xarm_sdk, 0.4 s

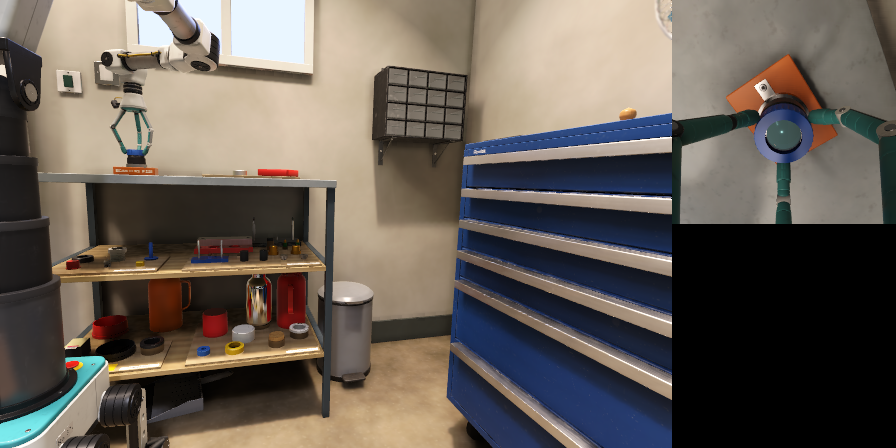R 633 -17 936, 0 0 -100, 61 -79 0, 58, tips 0 -35 199, 30 18 200, -31 17 200. Base. Camera -746 -520 849, 98 -18 -13, -18 -98 3
arm.set_servo_cartesian([632.9, -17.2, 935.7, 179.8, -0.2, 37.5])
arm.set_gripper_position(281)
arm.move_thumb(0.0, -35.3, 198.9)
arm.move_index(30.5, 17.7, 199.6)
arm.move_middle(-30.9, 17.4, 199.5)
base.move(0.0, 0.0, 0.0)

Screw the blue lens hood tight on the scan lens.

arm.set_servo_cartesian([632.7, -17.4, 935.6, 180.0, -0.2, 74.0])
arm.set_gripper_position(328)
arm.move_thumb(0.0, -41.9, 198.8)
arm.move_index(36.1, 20.4, 199.1)
arm.move_middle(-35.5, 20.9, 199.1)
base.move(-0.1, 0.0, 0.0)
